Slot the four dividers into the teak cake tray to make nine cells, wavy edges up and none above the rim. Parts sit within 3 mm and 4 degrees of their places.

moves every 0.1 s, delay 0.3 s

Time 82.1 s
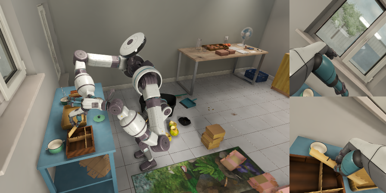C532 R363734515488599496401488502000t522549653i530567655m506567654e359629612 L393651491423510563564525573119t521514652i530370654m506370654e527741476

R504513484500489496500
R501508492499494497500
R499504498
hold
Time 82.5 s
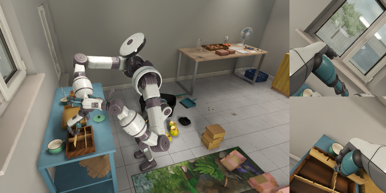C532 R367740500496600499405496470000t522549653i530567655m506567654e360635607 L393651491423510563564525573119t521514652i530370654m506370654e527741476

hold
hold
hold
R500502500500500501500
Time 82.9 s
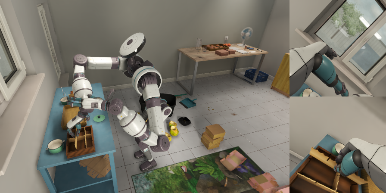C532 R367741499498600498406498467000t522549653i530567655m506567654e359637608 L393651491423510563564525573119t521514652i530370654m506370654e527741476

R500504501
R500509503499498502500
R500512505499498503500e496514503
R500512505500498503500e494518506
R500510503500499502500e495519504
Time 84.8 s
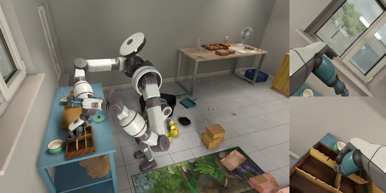C532 R366749501494600497407493464000t522549653i530567655m506567654e357646609 L393651491423510563564525573119t521514652i530370654m506370654e527741476

R500515500
R500513500
R500509500
R500505500
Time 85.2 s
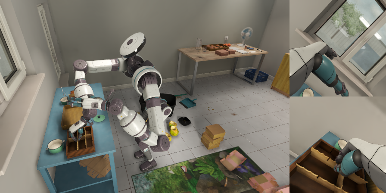C532 R367755501493600497407492463000t522549653i530567655m506567654e357649608 L393651491423510563564525573119t521514652i530370654m506370654e527741476

hold
R500501501
hold
hold
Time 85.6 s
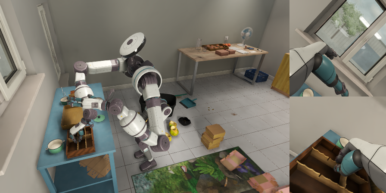C532 R367758501493600497407492463000t522549653i530567655m506567654e358652607 L393651491423510563564525573119t521514652i530370654m506370654e527741476

R500501500t502511496i500493497m500496498
R500500500t501500500i500499500m500499500
Rt500499500i500501500m500501500
R500499500
R501498500t500500499i500501500m500501500
R500494500t500499500i500501500m500501500
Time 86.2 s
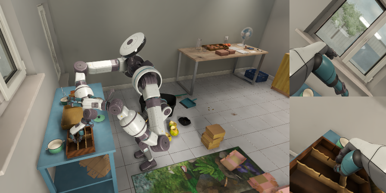C532 R367758501493600497407492463000t522548653i530568655m506567655e358652607 L393651491423510563564525573119t521514652i530370654m506370654e527741476

R500486500t500495500i500505500m500505500
R500478500t500494500i500506499m500507499
R499472502499500501500t500496500i500504499m500505499
R498472506499501502500m500502500
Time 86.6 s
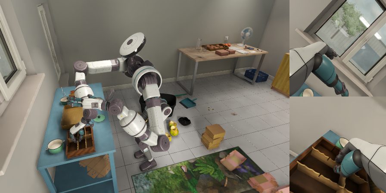C532 R367757501493600497407492463002t522547653i530570655m506569655e357651607 L393651491423510563564525573119t521514652i530370654m506370654e527741476

R495476516498504503500
R492483526497507504500
R488487538495509507500
R486489548494511508500e491487529
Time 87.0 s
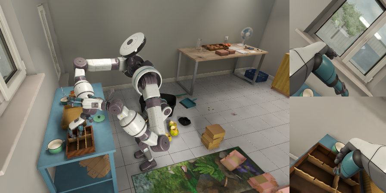C532 R366747502491600496407490464013t522542653i530575654m506575654e357645610 L393651491423510563564525573119t521514652i530370654m506370654e527741476

R483489557493513509500
R481488561492515508500
R482491563493515507500
R481492563493515505500
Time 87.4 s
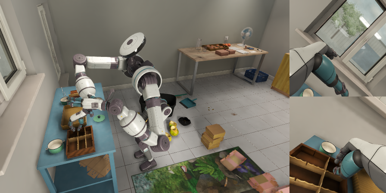C532 R362741516482598491405480476013t522542653i530575654m506575654e354640620 L393651491423510563564525573119t521514652i530370654m506370654e527741476

R481495563494515503500
R481497563495515501500
R481499563496515499500e495500553
R481500563496515498500e498500554
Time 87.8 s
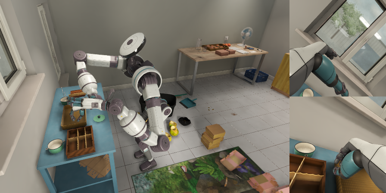C532 R353736543470594483405470501013t522542653i530575654m506575654e349638637 L393651491423510563564525573119t521514652i530370654m506370654e527742476

R481501563496515497500e501502556
R481502564497515497500e503503559
R480501564497515496500e506502562
R480501563496515496500e510503563
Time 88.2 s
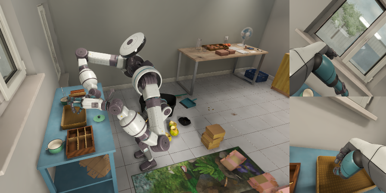C532 R346735568468593483407472522013t522542653i530575654m506575654e347638659 L393651491423510563564525573119t521514652i530370654m506370654e527741476

R480499562496515497500e515502562
R480500562496515497500e518504562
R479500562496515497500e521505561
R478501562497514497500e525505560
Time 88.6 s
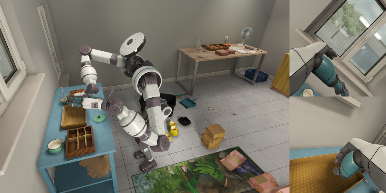C532 R338735594469594484412479543013t522542653i530575654m506575654e350639685 L393651491423510563564525573119t521514652i530370654m506370654e527741476

R477499562497514498500e527504556
R478503562497515497500e531516558 Le500501498
R476500560497515496500e532519556
R476506561498515493500
